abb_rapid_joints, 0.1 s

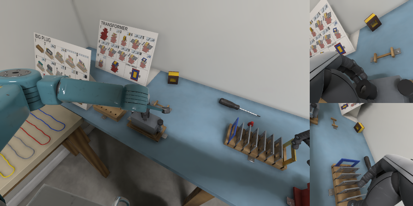R joints 78 94 -82 130 80 -46 9, 380 -337 192, 1 0 -100, 87 50 1, 18, tips 15 24 124, 15 70 125, 7 43 74. L joints 75 39 -91 118 34 -90 99, 462 153 110, 0 -1 -100, -96 -29 0, 41, tips 15 -19 125, 24 -75 126, 6 -75 125. Torso joints 382. Base. Head 15 48. Camera 121 21 576, 65 17 -74, 26 -97 0
T_ROB_R: MoveAbsJ [78.5,93.8,-82.5,129.9,79.8,-45.9,9.1], vmax, fine, tool0;
T_ROB_R: g_MoveTo 18.0;
T_ROB_R: Set_thumb [15.0,23.7,124.4];
T_ROB_R: Set_index [15.2,70.2,125.4];
T_ROB_R: Set_middle [6.6,43.2,74.0];
T_ROB_L: MoveAbsJ [75.0,38.7,-91.4,118.3,33.9,-90.5,98.9], vmax, fine, tool0;
T_ROB_L: g_MoveTo 40.9;
T_ROB_L: Set_thumb [14.7,-18.9,124.6];
T_ROB_L: Set_index [24.3,-75.1,125.6];
T_ROB_L: Set_middle [6.4,-74.5,125.2];
Set_torso [381.6];
Set_base [0.0,0.0,0.0];
Set_head [15.1,48.0];

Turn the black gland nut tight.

T_ROB_R: MoveAbsJ [78.5,93.8,-82.5,129.9,79.7,-45.9,9.1], vmax, fine, tool0;
T_ROB_R: g_MoveTo 18.3;
T_ROB_R: Set_thumb [15.2,24.2,124.5];
T_ROB_R: Set_index [15.2,69.4,125.4];
T_ROB_R: Set_middle [6.6,43.2,73.7];
T_ROB_L: MoveAbsJ [75.0,38.8,-91.6,118.3,33.8,-90.2,98.4], vmax, fine, tool0;
T_ROB_L: g_MoveTo 30.4;
T_ROB_L: Set_thumb [14.7,-24.9,124.6];
T_ROB_L: Set_index [24.3,-69.1,125.6];
T_ROB_L: Set_middle [6.4,-69.5,125.2];
